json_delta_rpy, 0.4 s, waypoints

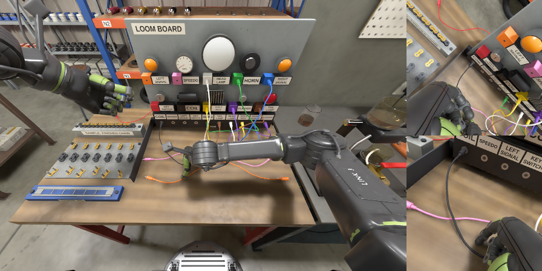R 410 79 18, -17 34 -93, 99 3 -17, 45, tips 14 6 121, 15 88 122, 6 44 74, -10 40 66, -22 39 60. L 439 179 321, 20 -88 -42, -53 -46 71, 11, tips 17 -28 106, 18 -65 108, 7 -43 74, -10 -41 66, -21 -39 60. Base. Head 0 47. Camera 102 2 540, 68 0 -73, 0 -100 0

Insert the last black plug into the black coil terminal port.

{"right": {"position": {"x": -24.7, "y": 3.6, "z": -0.4}, "rotation": {"roll": -0.1, "pitch": 0.6, "yaw": 0.0}, "grip": 0.48, "thumb": {"thumb_x": 0.0, "thumb_y": -0.1, "thumb_z": 0.0}, "index": {"index_x": 0.0, "index_y": 0.9, "index_z": 1.0}, "middle": {"middle_x": -0.1, "middle_y": -0.2, "middle_z": 0.5}, "ring": {"ring_x": 0.0, "ring_y": 0.0, "ring_z": 0.2}, "little": {"little_x": 0.2, "little_y": 0.0, "little_z": 0.1}}, "left": {"position": {"x": 0.0, "y": 0.1, "z": 0.1}, "thumb": {"thumb_x": -0.1, "thumb_y": 0.2, "thumb_z": 0.0}, "index": {"index_x": -0.3, "index_y": -0.5, "index_z": 0.1}, "middle": {"middle_x": 0.0, "middle_y": 0.0, "middle_z": 0.1}, "ring": {"ring_x": 0.0, "ring_y": 0.0, "ring_z": -0.2}, "little": {"little_x": 0.2, "little_y": 0.0, "little_z": 0.0}}, "base": {"forward": 0.1, "left": 0.0, "turn_left": 0.0}, "head": {"pan": 0.1, "tilt": 0.0}}
